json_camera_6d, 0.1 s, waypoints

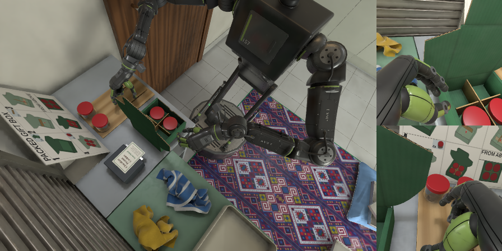R -287 -119 849, 3 69 72, -88 36 -31, 49, tips 15 3 125, 15 91 125, 6 43 74, -10 40 66, -22 39 60. L -22 33 763, -60 -16 78, 65 -67 36, 13, tips 15 -33 125, 24 -61 126, 6 -61 126, -10 -41 66, -22 -39 60. Base. Camera 872, 10 -39 -91
{"right": {"position": [-0.287, -0.119, 0.849], "rotation": [0.476, 0.624, -0.620, -0.879, 0.361, -0.312], "gripper": 0.049, "thumb": [0.015, 0.003, 0.125], "index": [0.015, 0.091, 0.125], "middle": [0.006, 0.043, 0.074], "ring": [-0.010, 0.040, 0.066], "little": [-0.022, 0.039, 0.060]}, "left": {"position": [-0.022, 0.033, 0.763], "rotation": [-0.462, -0.728, -0.507, 0.652, -0.666, 0.362], "gripper": 0.013, "thumb": [0.015, -0.033, 0.125], "index": [0.024, -0.061, 0.126], "middle": [0.006, -0.061, 0.126], "ring": [-0.010, -0.041, 0.066], "little": [-0.022, -0.039, 0.060]}, "base": [0.000, 0.000, 0.000]}

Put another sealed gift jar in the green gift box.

{"right": {"position": [-0.327, -0.096, 0.832], "rotation": [0.375, 0.644, -0.667, -0.927, 0.270, -0.260], "gripper": 0.057, "thumb": [0.015, -0.003, 0.124], "index": [0.015, 0.096, 0.125], "middle": [0.006, 0.043, 0.073], "ring": [-0.010, 0.040, 0.066], "little": [-0.021, 0.039, 0.059]}, "left": {"position": [-0.022, 0.033, 0.763], "rotation": [-0.462, -0.727, -0.507, 0.652, -0.666, 0.362], "gripper": 0.014, "thumb": [0.015, -0.033, 0.125], "index": [0.024, -0.061, 0.126], "middle": [0.006, -0.062, 0.126], "ring": [-0.010, -0.040, 0.065], "little": [-0.022, -0.039, 0.060]}, "base": [0.000, 0.000, 0.000]}
